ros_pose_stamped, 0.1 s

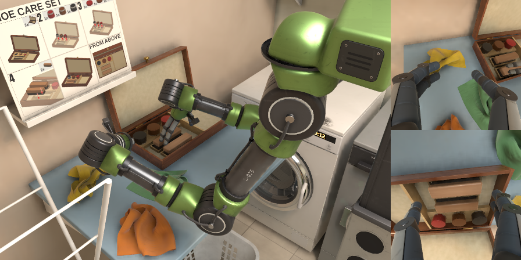R 628 -13 978, 23 -1 -97, 3 100 0, 126, tips 0 -76 146, 12 74 146, -12 74 146. L 640 278 1063, 69 -28 -67, -35 -94 3, 59, tips 0 39 146, 12 -38 146, -12 -37 146. Base. Camera -179 808 1815, 53 -61 -59, -75 -66 -1
right_pose: {position: {x: 0.6277, y: -0.0134, z: 0.9780}, orientation: {x: 0.013, y: 0.993, z: -0.003, w: 0.115}}
right_gripper: {position: 0.1261}
right_thumb: {thumb_x: 0.0000, thumb_y: -0.0755, thumb_z: 0.1457}
right_index: {index_x: 0.0115, index_y: 0.0742, index_z: 0.1465}
right_middle: {middle_x: -0.0115, middle_y: 0.0743, middle_z: 0.1464}
left_pose: {position: {x: 0.6396, y: 0.2784, z: 1.0627}, orientation: {x: 0.900, y: -0.156, z: 0.398, w: 0.085}}
left_gripper: {position: 0.0594}
left_thumb: {thumb_x: 0.0000, thumb_y: 0.0388, thumb_z: 0.1458}
left_index: {index_x: 0.0115, index_y: -0.0379, index_z: 0.1464}
left_middle: {middle_x: -0.0115, middle_y: -0.0374, middle_z: 0.1464}
base: {forward: 0.0000, left: 0.0000, turn_left: 0.000}

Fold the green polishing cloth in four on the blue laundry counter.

right_pose: {position: {x: 0.6271, y: -0.0132, z: 1.0096}, orientation: {x: 0.013, y: 0.993, z: -0.003, w: 0.115}}
right_thumb: {thumb_x: 0.0000, thumb_y: -0.0748, thumb_z: 0.1455}
right_index: {index_x: 0.0115, index_y: 0.0743, index_z: 0.1462}
right_middle: {middle_x: -0.0115, middle_y: 0.0733, middle_z: 0.1465}
left_pose: {position: {x: 0.6400, y: 0.2779, z: 1.0939}, orientation: {x: 0.900, y: -0.156, z: 0.398, w: 0.084}}
left_gripper: {position: 0.0591}
left_thumb: {thumb_x: 0.0000, thumb_y: 0.0386, thumb_z: 0.1458}
left_index: {index_x: 0.0115, index_y: -0.0375, index_z: 0.1463}
left_middle: {middle_x: -0.0115, middle_y: -0.0373, middle_z: 0.1465}
